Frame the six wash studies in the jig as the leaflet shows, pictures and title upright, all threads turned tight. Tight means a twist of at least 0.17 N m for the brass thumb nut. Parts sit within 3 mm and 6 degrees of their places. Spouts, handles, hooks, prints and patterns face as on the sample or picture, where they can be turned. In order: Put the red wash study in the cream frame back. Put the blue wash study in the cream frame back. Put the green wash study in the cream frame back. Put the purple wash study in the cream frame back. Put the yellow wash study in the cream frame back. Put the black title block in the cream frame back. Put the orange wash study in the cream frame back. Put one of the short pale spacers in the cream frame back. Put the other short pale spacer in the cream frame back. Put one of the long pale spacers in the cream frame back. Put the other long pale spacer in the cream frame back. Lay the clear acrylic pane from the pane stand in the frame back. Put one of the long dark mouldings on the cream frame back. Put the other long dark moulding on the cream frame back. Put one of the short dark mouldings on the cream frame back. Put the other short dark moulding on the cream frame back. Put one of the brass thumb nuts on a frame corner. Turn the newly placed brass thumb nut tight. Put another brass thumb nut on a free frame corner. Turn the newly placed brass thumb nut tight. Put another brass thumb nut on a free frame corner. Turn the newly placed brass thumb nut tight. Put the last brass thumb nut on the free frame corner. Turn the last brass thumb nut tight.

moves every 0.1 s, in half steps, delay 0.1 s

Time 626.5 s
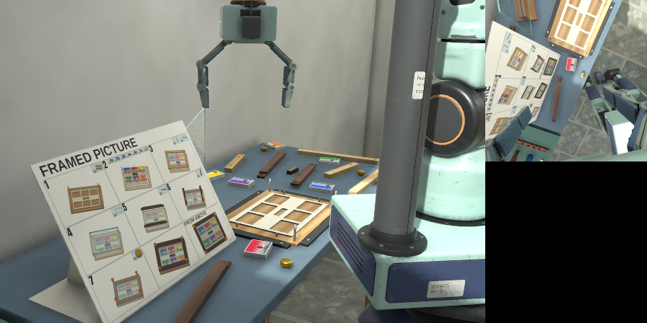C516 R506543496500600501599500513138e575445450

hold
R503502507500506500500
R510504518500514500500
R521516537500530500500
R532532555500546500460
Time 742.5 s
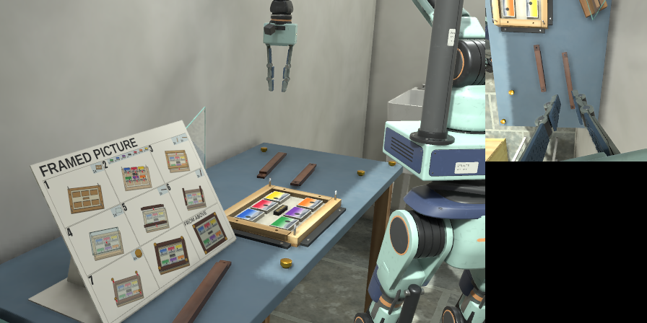C516 R534558668500600500402500519027e608475623

R529502618502488500500
R523504601502488500500
R516502569502492500500
R510502542502496500500
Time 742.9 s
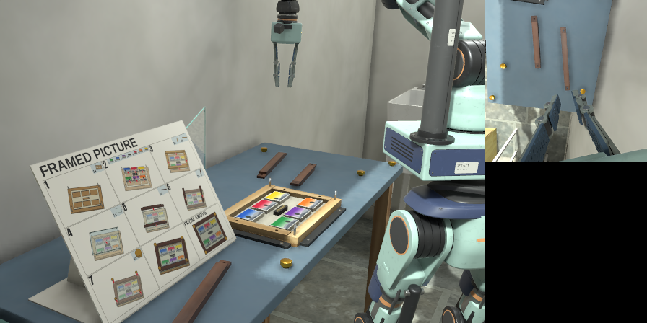C516 R539558689500600499401500511027e603488629

R503500519
hold
R498498500
hold
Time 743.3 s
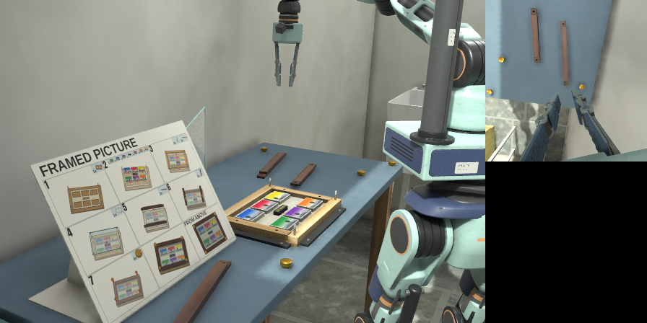C516 R540558692500600500401500510027e602490630

hold
B497502500
B493506500
B488510500
B483514500
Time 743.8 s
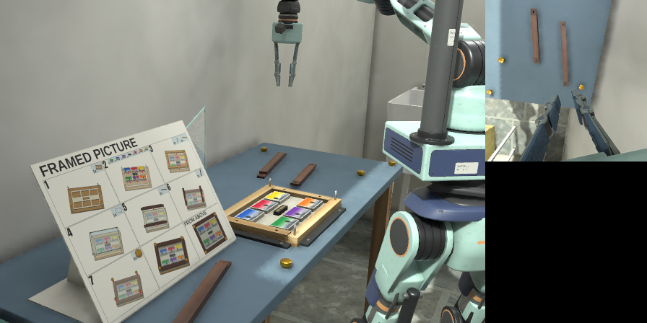C516 R538558690500600500401500510027e600490626

B478517500
B474521500
B470524500
B466528500
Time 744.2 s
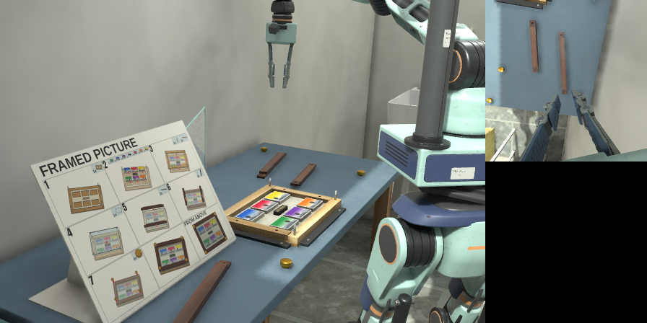C516 R532558679500600500401500510027e593490614

B463531500
B461533500
B458534500
R500500500 B456535500
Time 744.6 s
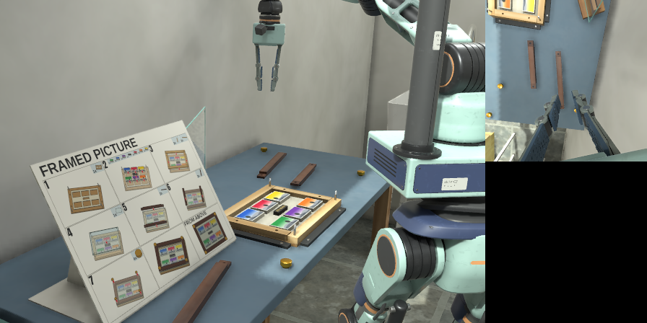C516 R520558660500600500401500510027e581490595

B455537500
B454538499
B453538499
B453537500
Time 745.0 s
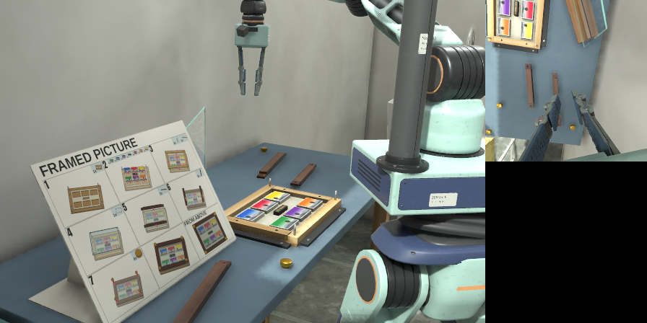C516 R507558638500600500401500510027e568490573

B453538500
B454537500
B457535500
B460533500
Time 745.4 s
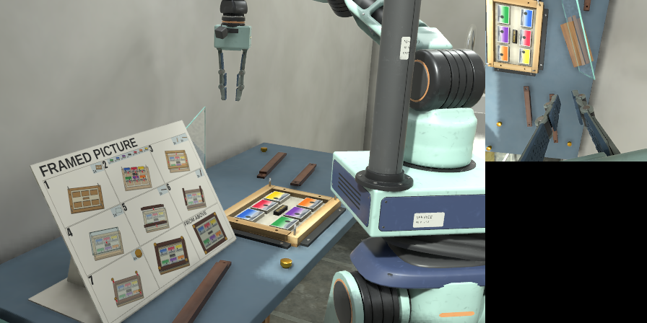C516 R493558616500600500401500510027e554490551

B462531500
B465529500
B469526500
B473522500
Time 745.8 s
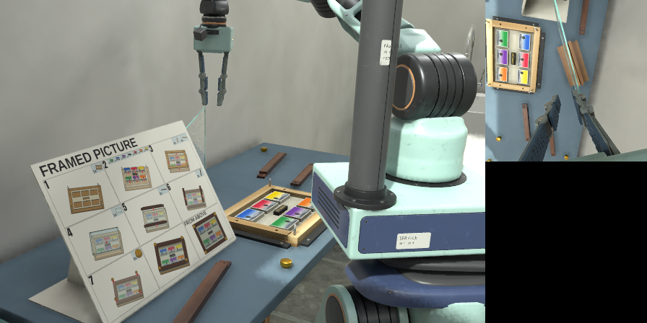C516 R482558598500600500401500510027e544490534

B476518500
B481515500
B486512500
B491508500
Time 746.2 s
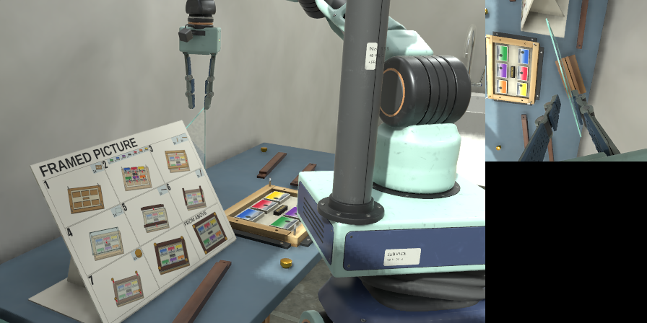C516 R476558587500600500401500510027e538490525

B495504500
hold
hold
hold
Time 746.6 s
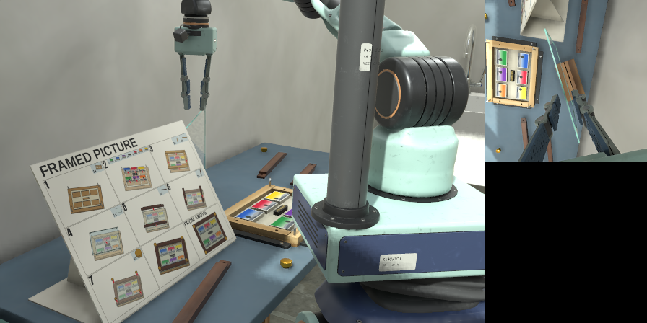C516 R475558586500600500401500510027e537490523

hold
R501504496
R503512494500500498500
R503522494
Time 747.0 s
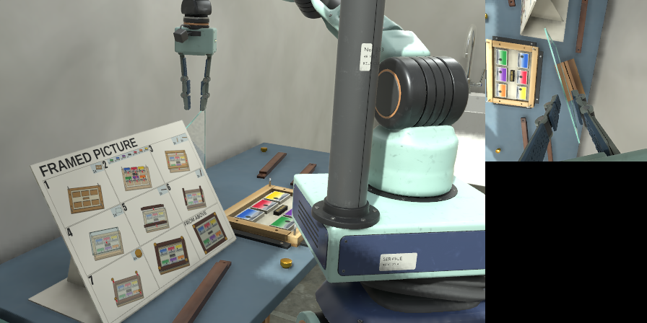C516 R475559585500600500401500510027e538489523

R503530494
R503532496
R500530500
R498524500
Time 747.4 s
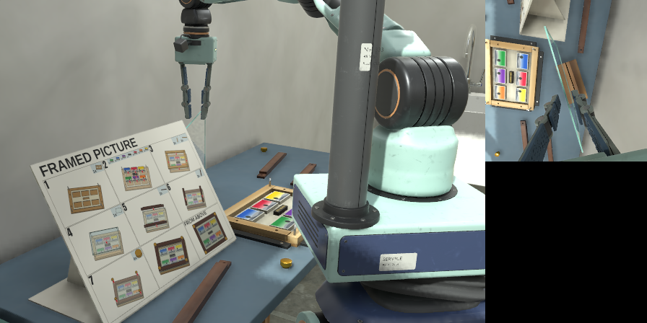C516 R476565584501600500401501510027e539490524

R500516500
R500508500
hold
R500500500
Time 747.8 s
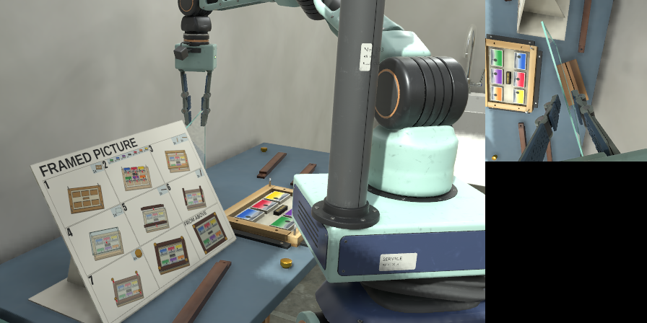C516 R475568584501600500401501510027e539491525

R500498500500500500473
hold
hold
hold
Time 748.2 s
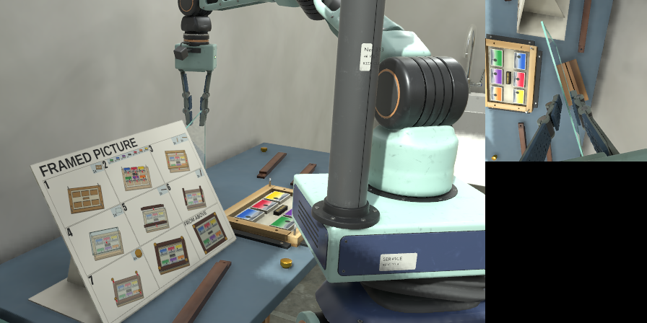C516 R475568584501600500401501510010e539490525

hold
hold
hold
hold
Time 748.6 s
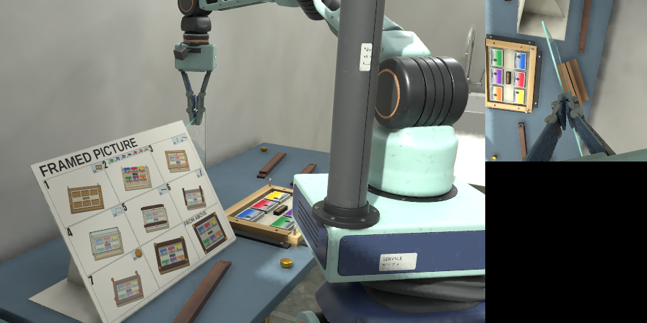C516 R475568584501600500401501510002e539490525

R500494500
R500488500
R500474500
R500460500
R500444500
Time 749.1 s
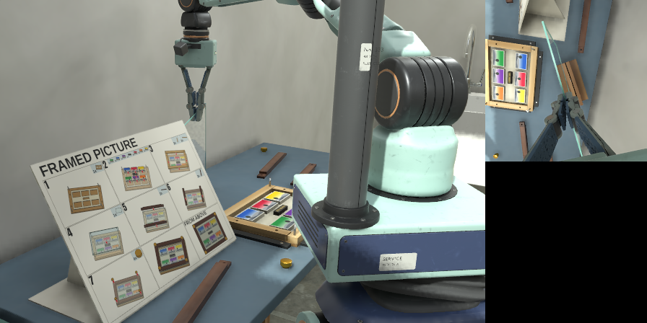C516 R475563584501600500401501510002e539489524

R502436500
R504440499500502498500
R507446497500506498500
R511456496500516500500
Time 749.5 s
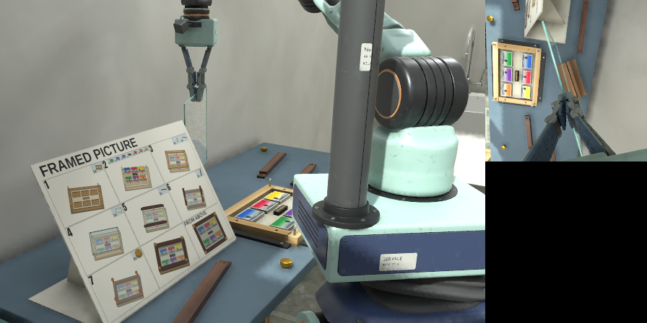C516 R476550584502600500401502512002e537486521

R519468493500530500500
R526482492500548500500
R530492488498564498500
R534496487498580498500
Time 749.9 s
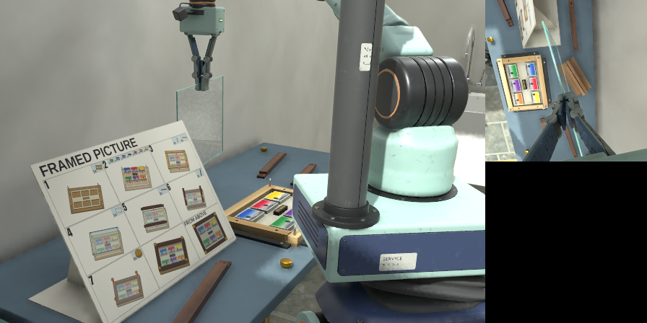C516 R481546582501600500411501546002e542480519

R538498487498592500500
R541498486498600500500e537466485
R541498486496602499500
R540500488496600497500
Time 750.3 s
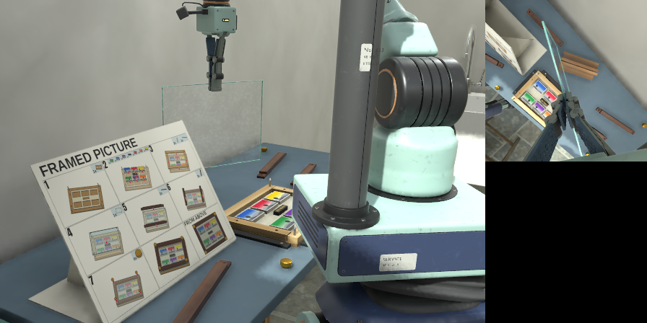C516 R490545579500600499464502593002e549472516

R540500488498602498500
R538498487498600498500
R538496487498598500500
R538498487498596502500
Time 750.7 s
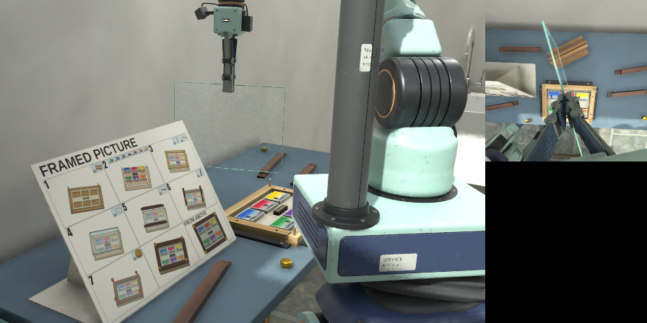C516 R498545577499600498539502592002e553464509

R541496484499592504500
R547492481499590508500
R554492480498592514500
R562496479497592522500
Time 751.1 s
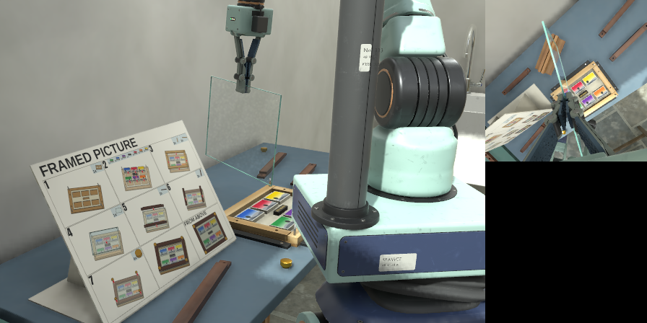C516 R508545573491600502589507545002e559454499

R566502475496588526500
R568510476495576532500
R570520476494562538500
R574530477496546542500
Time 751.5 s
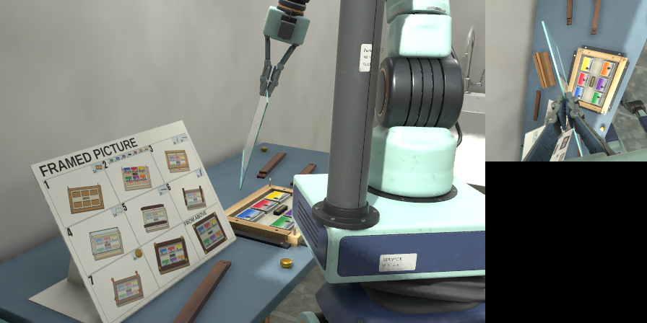C516 R523547567469595511594532489002e569445484

R572538478498532542500
R566540479502516543500
R564544479506508541500
R560546481510504540500e592524520
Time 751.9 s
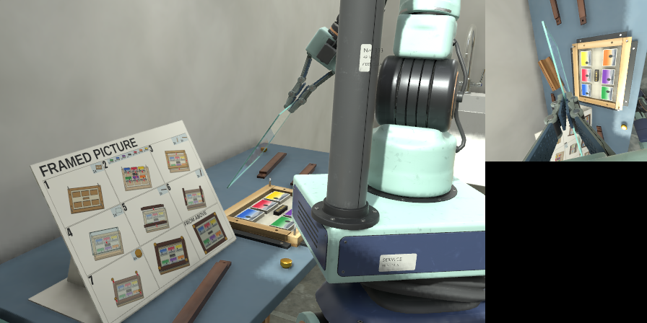C516 R538557562443580519576560476002e583445481

R552550479514504541500e609538526
R548554477514504541500
R544558474514506541500
R536560475514508539500
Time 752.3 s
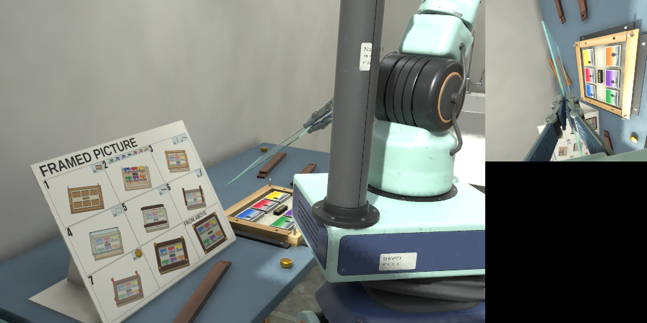C516 R549569557423557529553582481002e609457487

R530564472516510539500
R523568471518510539500
R518574472517512537500
R511578477515512535500
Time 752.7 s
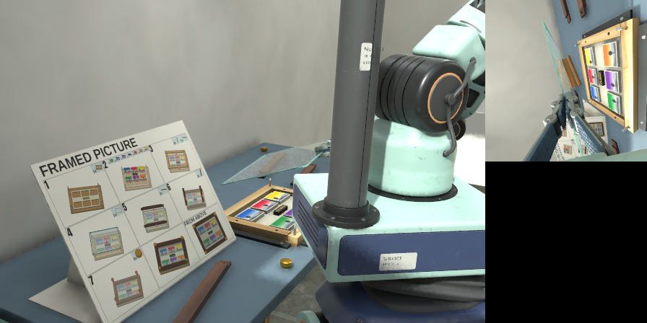C516 R554585551413528541526596489002e637487489

R505580479516510531500
R501576482514508526500
R496572485511508522500
R495560491508506515500
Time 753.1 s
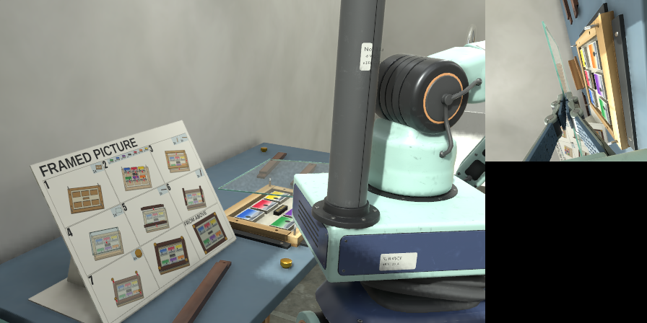C516 R554602547413504548504600499002e649521487

R497546495506504511500
R499530496505502507500
R498516498501502504500
hold
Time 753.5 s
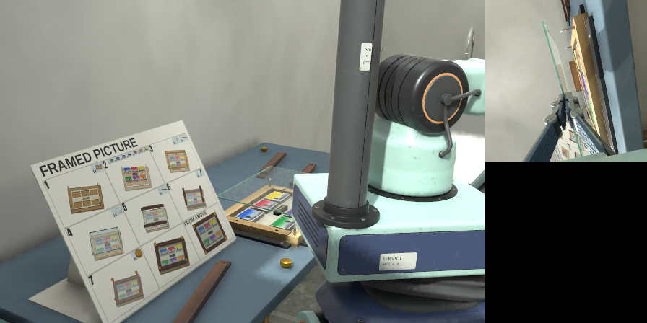C516 R554609546414498550499600502002e649534487

hold
R500498500502500502500
hold
R500500500
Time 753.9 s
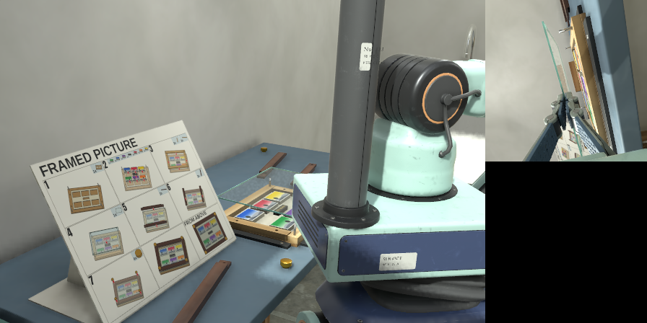C516 R554609546414497551498600502002e649534487

hold
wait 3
R496498497
R492498497498498498500
R492502497499498496500
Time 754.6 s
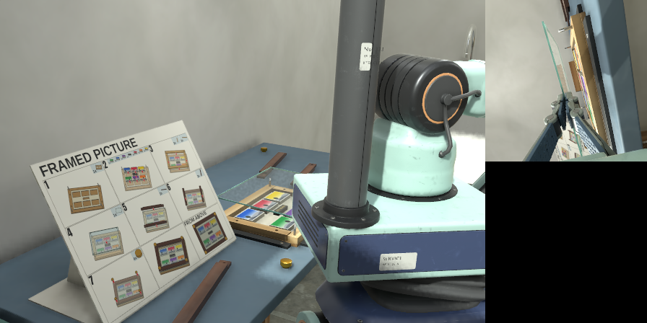C516 R553609545414499550499600501002e649534487

R496506497
R500508500
R500510500
R500510500
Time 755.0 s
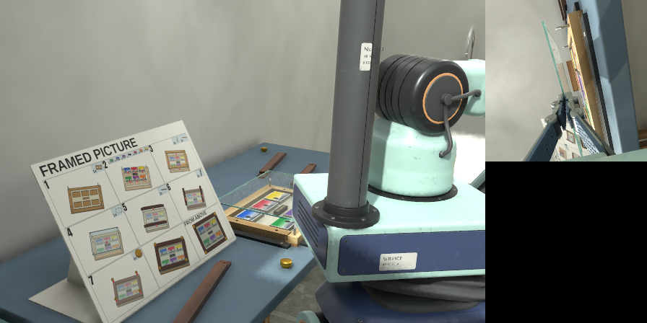C516 R553611545413500550501600501002e649534488

R500508500
R500508500
R500510498
R500510498
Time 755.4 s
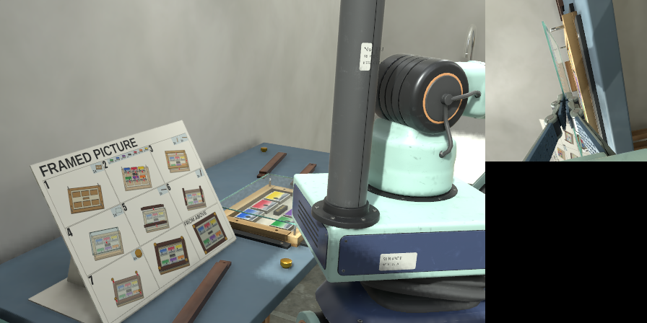C516 R552613545413500550500600501002e649536488

R500510500
R500508500
R500504500498500500500
R500502500498500498500
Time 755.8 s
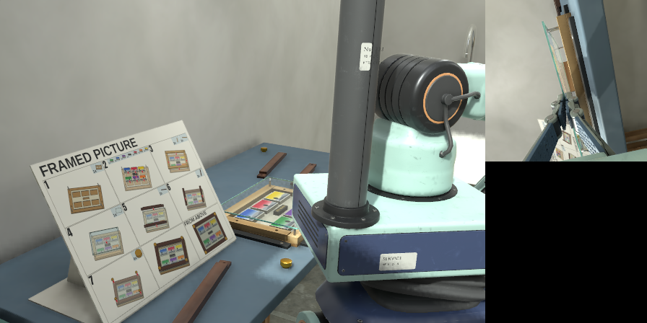C516 R553615545413500550501600501002e648537488

R500500500499500496500
R500500500499500496500
R500500500498500498500
R500502500498500498500
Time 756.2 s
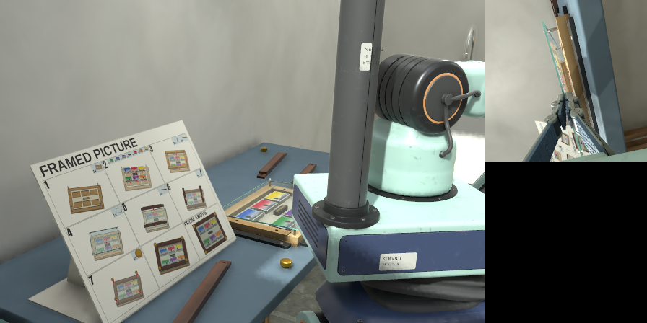C516 R553615545413504550504600499002e649535488

R500502500498500498500
R500500500498500498500
hold
hold
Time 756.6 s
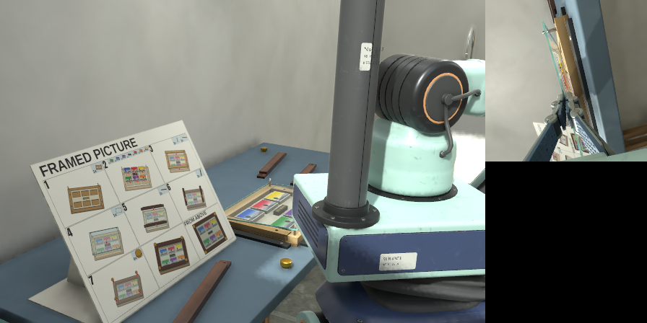C516 R553616545414507550507600497002e649533488

hold
R500498500498498498510
hold
R502500498
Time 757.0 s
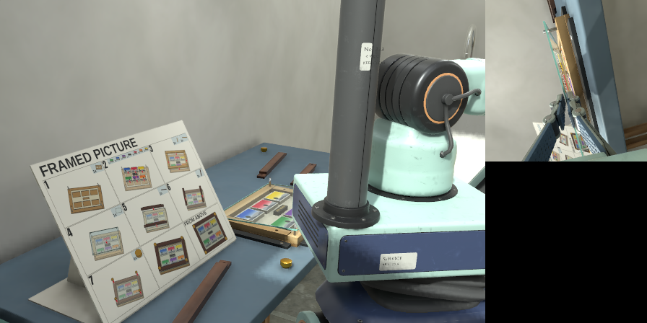C516 R553615545413508549508600497015e648532489

R502504498498500500500
R505502497
R505500497497500495493
R509500493494498489500
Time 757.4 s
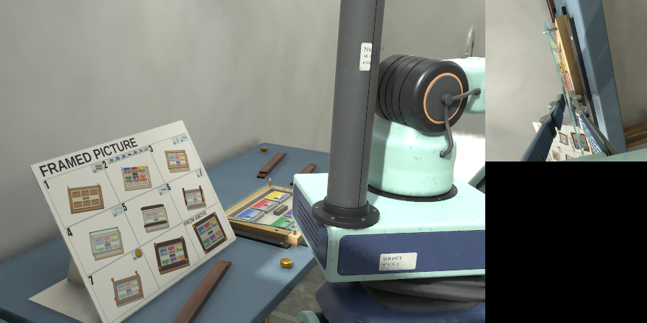C516 R553615545413510549509599495015e649530489

R509498493490498482500
R507496495485500476500
R503494496484500471500
R502494498484498469500
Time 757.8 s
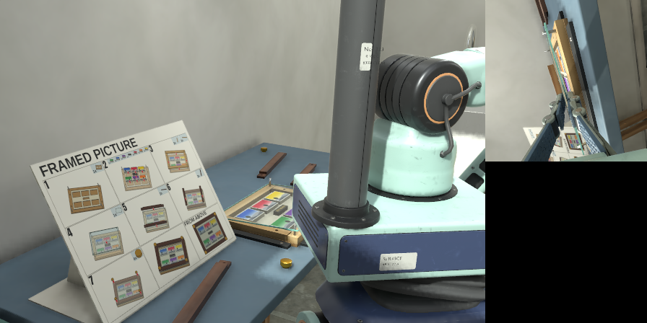C516 R555615544417530547526595486008e647516489

R500496498484498471500
R498500498485500476500
R498504498489500480500
R500506498492498487500
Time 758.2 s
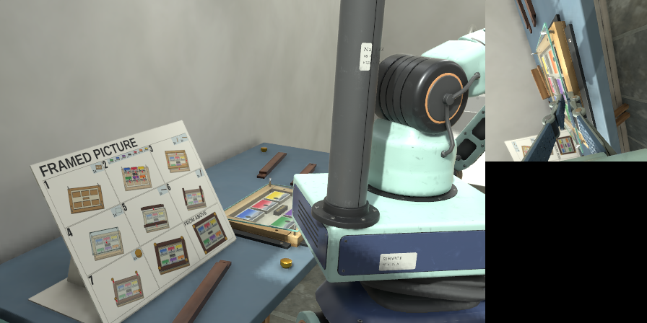C516 R555615544424550543544587476008e643502491

R500506498493498491500
R502506498497500495500
R504506499
R504506499
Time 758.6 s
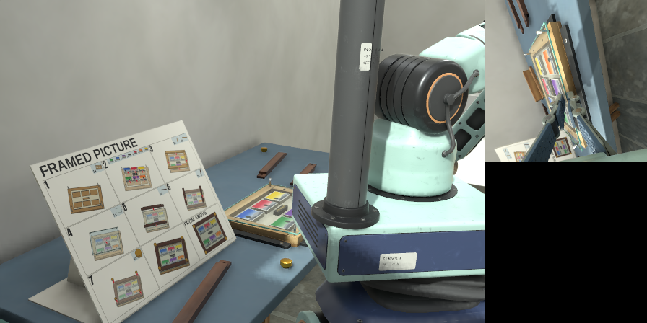C516 R555616543426554541547584474008e642500492

R504506499
R509502495499500496500
R513500494497500493500
R509498495497500495500
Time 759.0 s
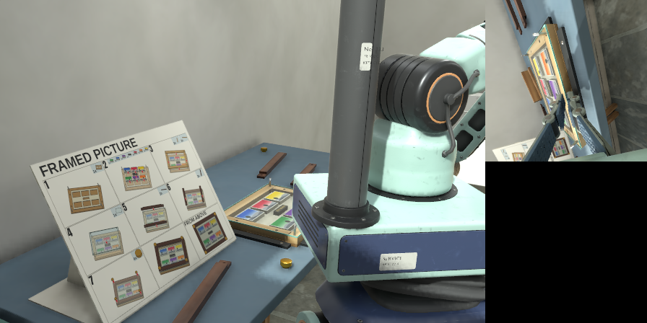C516 R557616542428556540549583473008e641499492

hold
hold
hold
R498486500499500496500
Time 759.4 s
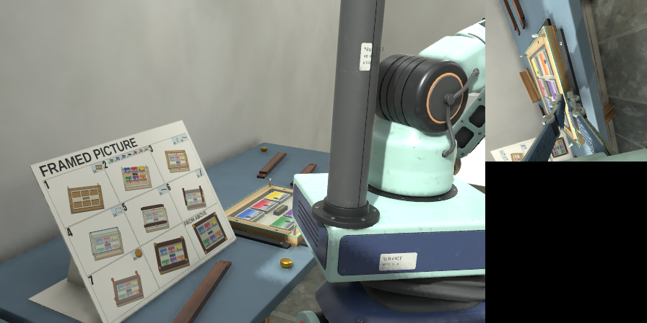C516 R558616542428557540550582472008e641498492

R495468503494500489500
R486448514489498478500
R472438526484498469533
R448454537481496463500
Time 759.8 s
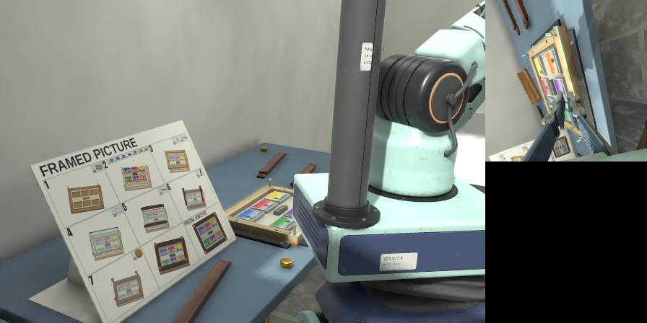C516 R555606546437570535562572467009e629479494

R427476540481496463500
R432492522486498470500
R446498498491498478500e417468526
R453500487492498483500e394462521
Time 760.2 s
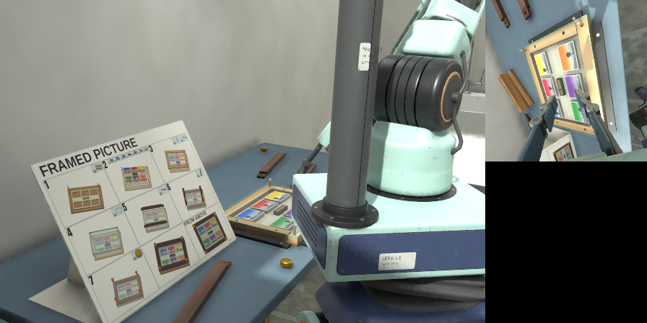C516 R541603550455586525577552462041e604467503

R453502487491498480500e360456516
R454502481491498480500
R460502472490498482500
R463502464490498482500e363472480
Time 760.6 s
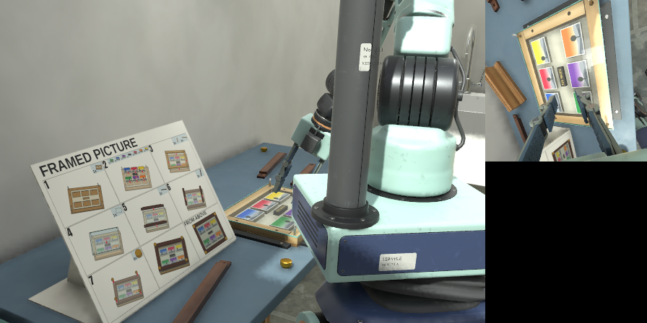C516 R531603546467592518583538460041e575458504

R461502462491498480500e371480471
R462504458491498480500e376488461
R463502452489498478500e378492452
R464502446487496478500e389496447
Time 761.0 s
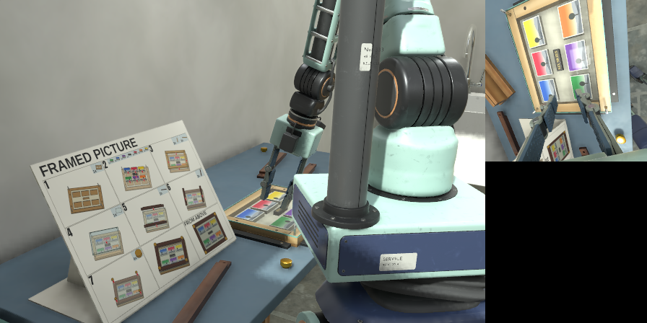C516 R523603538480597511589523460041e548454496

R464502446489496478500e403502447
R460502431489498478500e412504440
R450502412489496478500e412504428
R448502399490494482500e430502425
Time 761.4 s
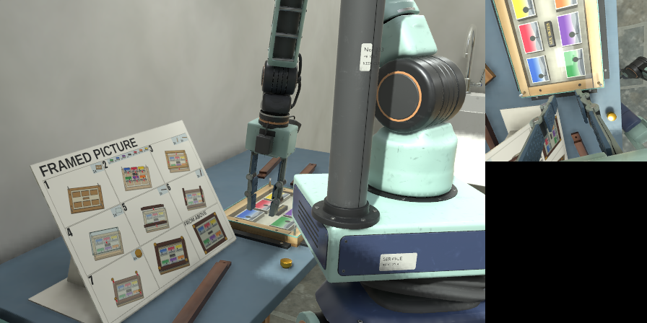C516 R514603523496600502592505461041e529455483

R449500395495494491500e456496429
R453500396499496496500e473490433
R453500392500496500500e481490435
R455500394498494500500e485492435
